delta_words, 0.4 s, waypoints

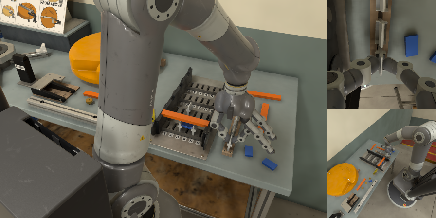R 211 612 619, 8 100 -3, 92 -9 -38, 3, tips 0 -15 176, 30 118 162, 0 11 178, -30 118 162. Base. Camera 672, 0 63 78, 100 0 0

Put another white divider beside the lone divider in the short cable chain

R left 2 up 60 away 6 tipaway 0 close 3t500501500i500497502m500497499r500497502 B500500500
